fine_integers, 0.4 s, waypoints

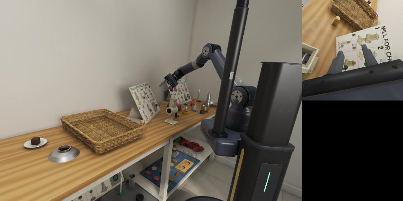R 475 409 1049, -48 65 -59, 5 70 72, 46. Base. Camera -786 473 1252, 97 2 -24, 4 -100 8
47510,40909,104875,1992,-24361,-10492,4583,0,0,0

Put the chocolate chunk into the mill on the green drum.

46587,42587,105324,2688,-24576,-10813,4583,1,0,0
